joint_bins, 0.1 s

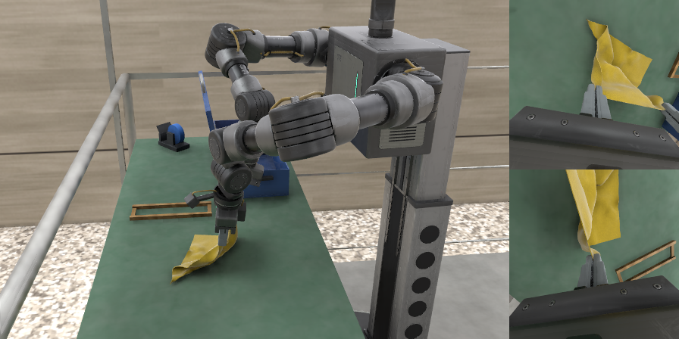R joints 99 -11 -117 105 -67 -12 127, 446 23 116, 26 -2 -97, 94 -23 25, 2. L joints 96 38 -117 111 -52 -4 152, 499 211 116, 9 -23 -97, -15 -96 22, 2. Torso joints 782. Base. Camera 615 1271 786, -16 -90 -41, -98 18 0

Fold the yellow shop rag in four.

125 125 127 127 128 125 131 0 125 132 126 134 131 120 120 0 129 128 128 128
